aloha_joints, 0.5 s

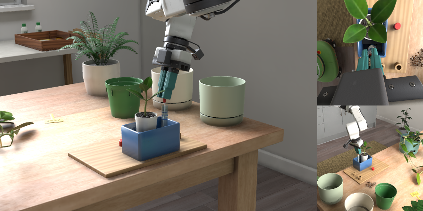R joints -69 77 103 102 -60 -93 -128, 726 183 168, -2 35 -94, 100 5 0, 8. Torso joints 499. Camera -249 1175 532, 68 -68 -27, -71 -71 -1
[-1.212, 1.351, 1.795, 1.774, -1.041, -1.623, -2.240, 0.08, 0.499]

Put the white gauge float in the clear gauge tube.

[-1.208, 1.327, 1.817, 1.754, -1.012, -1.600, -2.240, 0.28, 0.500]
